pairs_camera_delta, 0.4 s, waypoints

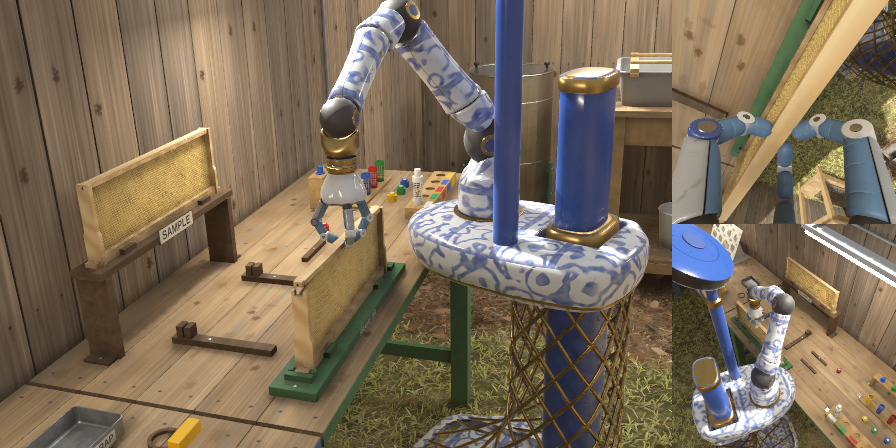R 20 40 1482, 5 95 32, 93 6 -35, 22, tips 0 -22 132, 15 9 131, -14 9 132. Base. Camera 726, -6 -94 -35

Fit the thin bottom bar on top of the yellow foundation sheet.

position x=+2 y=+7 z=+4 rotation rx=+1.5 ry=-0.3 rz=-0.5 grip=-15 thumb thumb_x=+0 thumb_y=+4 thumb_z=-2 index index_x=+0 index_y=-3 index_z=-1 middle middle_x=+0 middle_y=-3 middle_z=-1 | base forward=+0 left=+0 turn_left=+0.0
